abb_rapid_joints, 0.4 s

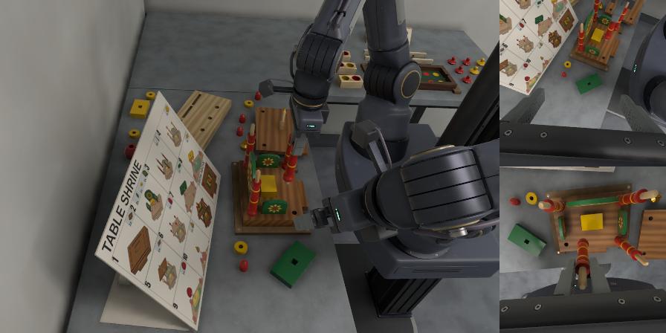R joints -26 27 22 107 -26 65 62, 333 9 1016, 0 -1 -100, 0 -100 1, 19. L joints -15 -12 -29 107 6 77 -88, 333 274 1125, 17 -50 -85, -95 -31 0, 110. Torso joints 515. Base. Camera 532 621 1587, -11 -69 -72, -99 6 10
T_ROB_R: MoveAbsJ [-26.4,27.4,21.6,107.2,-26.0,65.4,61.9], vmax, fine, tool0;
T_ROB_R: g_MoveTo 19.4;
T_ROB_L: MoveAbsJ [-15.4,-12.0,-29.1,106.8,6.3,76.8,-88.2], vmax, fine, tool0;
T_ROB_L: g_MoveTo 110.0;
Set_torso [515.2];
Set_base [0.0,0.0,0.0];

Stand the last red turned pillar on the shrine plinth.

T_ROB_R: MoveAbsJ [-33.1,35.3,20.7,107.3,-28.3,59.4,70.9], vmax, fine, tool0;
T_ROB_R: g_MoveTo 0.4;
Set_base [-0.2,0.0,0.0];
